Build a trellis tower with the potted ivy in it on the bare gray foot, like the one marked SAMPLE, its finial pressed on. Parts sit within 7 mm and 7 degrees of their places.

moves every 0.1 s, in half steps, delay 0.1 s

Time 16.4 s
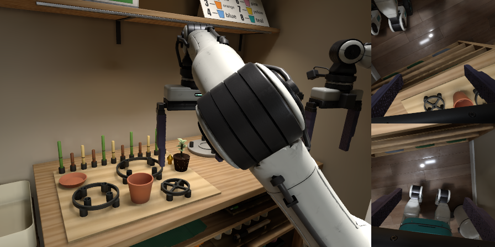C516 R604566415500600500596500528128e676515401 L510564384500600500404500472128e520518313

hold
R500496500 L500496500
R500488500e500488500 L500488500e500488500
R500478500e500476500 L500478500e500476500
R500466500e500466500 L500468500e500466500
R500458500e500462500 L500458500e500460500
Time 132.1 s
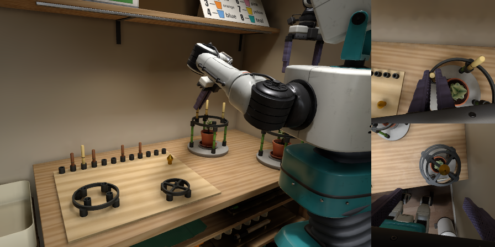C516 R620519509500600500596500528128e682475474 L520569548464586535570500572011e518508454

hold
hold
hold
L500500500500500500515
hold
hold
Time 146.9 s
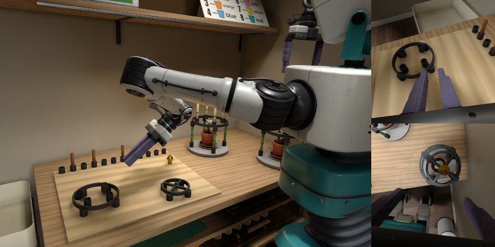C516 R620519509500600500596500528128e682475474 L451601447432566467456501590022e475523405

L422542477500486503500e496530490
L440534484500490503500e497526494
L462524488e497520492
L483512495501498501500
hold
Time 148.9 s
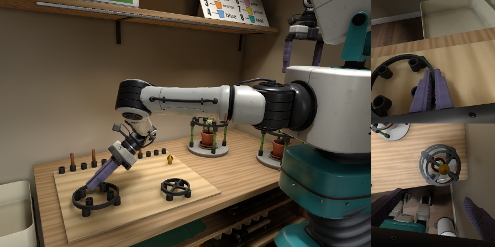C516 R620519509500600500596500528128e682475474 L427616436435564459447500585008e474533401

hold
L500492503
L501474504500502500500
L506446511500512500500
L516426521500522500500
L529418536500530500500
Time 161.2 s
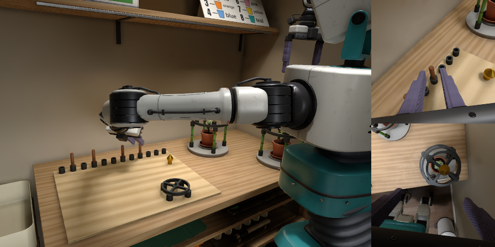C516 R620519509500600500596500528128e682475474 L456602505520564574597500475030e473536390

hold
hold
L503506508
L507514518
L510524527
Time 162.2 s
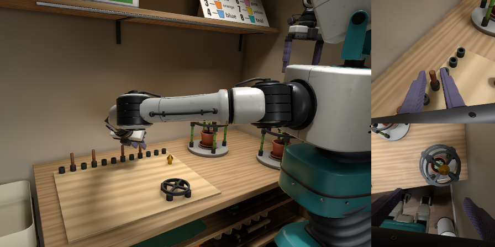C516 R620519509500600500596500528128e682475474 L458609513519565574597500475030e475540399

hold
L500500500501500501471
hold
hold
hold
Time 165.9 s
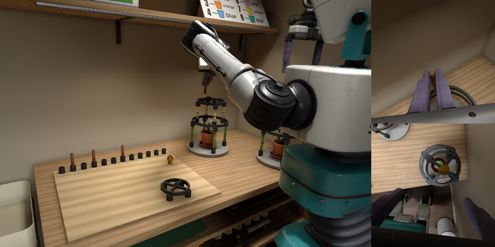C516 R620519509500600500596500528128e682475474 L532541565487564576599500517011e513493444

L520504491
hold
hold
hold
L499506501
L499514501501498501500
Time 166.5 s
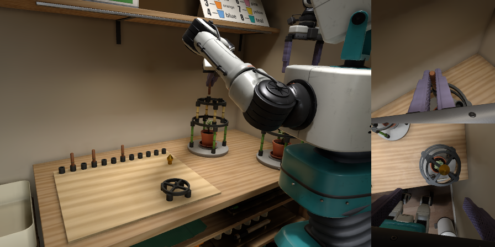C516 R620519509500600500596500528128e682475474 L535542564488564576599500516011e514492444

L499518501
L500520500
L500522500e500502500
L500522500e501502501
L500518500e499504501
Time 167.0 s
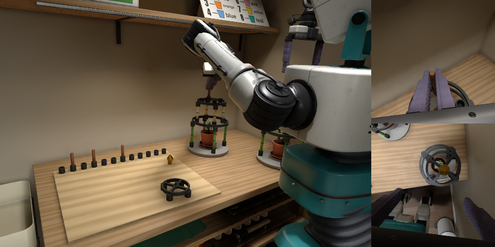C516 R620519509500600500596500528128e682475474 L534547565487564576599500517011e514493445

L500518500e499504501
hold
hold
hold
L500502500
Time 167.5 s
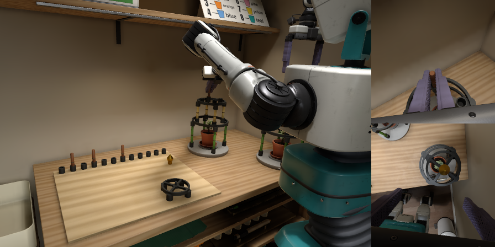C516 R620519509500600500596500528128e682475474 L535549564487564576599500517011e514494445

L500502500500500500515
hold
hold
hold
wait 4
L501488493
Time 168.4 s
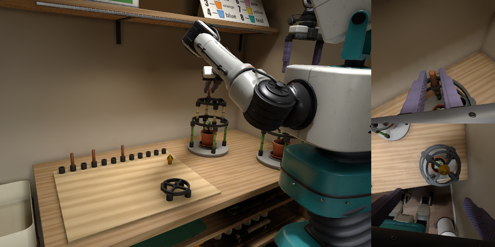C516 R620519509500600500596500528128e682475474 L534550564487564576599500517026e514494445

L503474483
L504458467
L504456453499496499500
L495472431497488497500
L482498410496480499504e482460449
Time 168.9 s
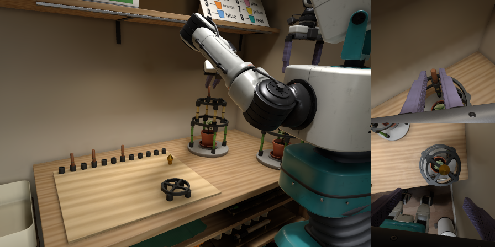C516 R620519509500600500596500528128e682475474 L535541556485564576598500519026e510486437

L462518404493474499500e473478454
L447530409493470499500e461500462
L434538419491470497500
L426542430491470497500e459518471
L420546439493470496500e456530476
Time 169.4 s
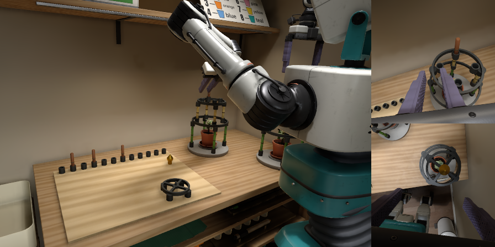C516 R620519509500600500596500528128e682475474 L522547532469568567590499543030e500485426

L416552443494470497500e453540479
L415552450494472497500e456544479
L413552454494474497500e462542479
L413554457494476497500e460550478
L415554461494478497500e464548476
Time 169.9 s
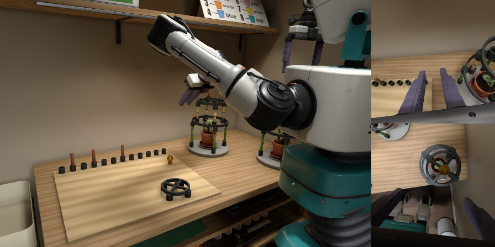C516 R620519509500600500596500528128e682475474 L499561518456572553576499565030e488497420

L415554464497480497500e470542476
L415556467497480497500e469546472
L415558467497482497500e473548473
L415558470497484500500
L418558473499488499500
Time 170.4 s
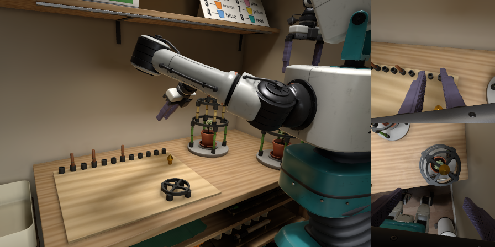C516 R620519509500600500596500528128e682475474 L476576508449575542563500577030e480510412

L419558471499490499500e480544472
L419560471499490499500e483544475
L421560473499490499500
L428556477500494500500
L436552479500496500500
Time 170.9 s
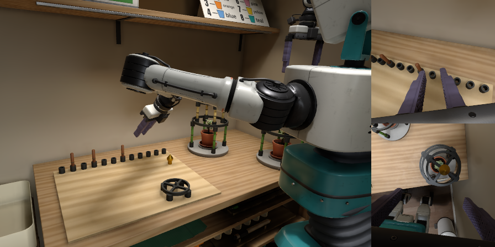C516 R620519509500600500596500528128e682475474 L454593500446577535555500583030e476520405

L453542485500496500500e494530489
L470530490e496522490
L484516496
hold
hold
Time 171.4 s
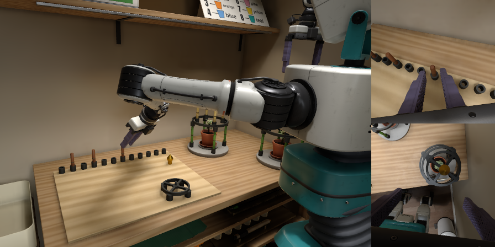C516 R620519509500600500596500528128e682475474 L444601498446576535554500584030e475524404

hold
L494508503
L486520509
L480530512
L478532514
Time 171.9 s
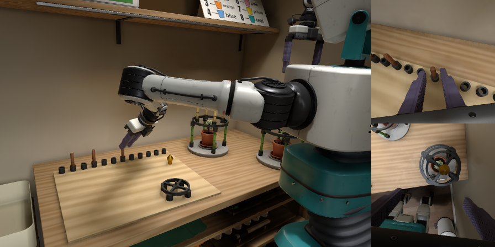C516 R620519509500600500596500528128e682475474 L442605499445576534554500584030e476525406

L482528513
L485520510
hold
L499502501
hold
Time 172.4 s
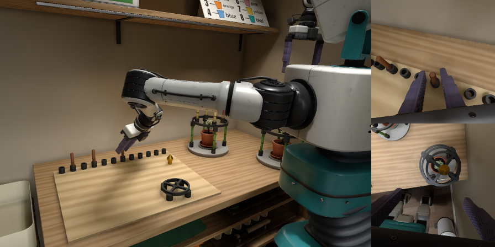C516 R620519509500600500596500528128e682475474 L438610501446576535554500584030e476527409

L500500500500500500470
hold
hold
hold
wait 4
L500486500
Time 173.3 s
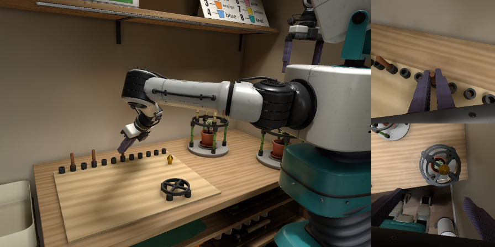C516 R620519509500600500596500528128e682475474 L438610501446576535554500584011e476527409

L500468500
L506446503
L514432508
L536424521500502500500e504466504
L555422529499506499500
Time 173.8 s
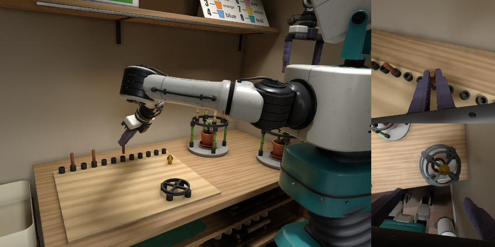C516 R620519509500600500596500528128e682475474 L441597502446576535554500584011e476522408

L568422533499506499500
L571424530500506500500
L574428530500508500500
L577430527500508500500
L578430526500508500500
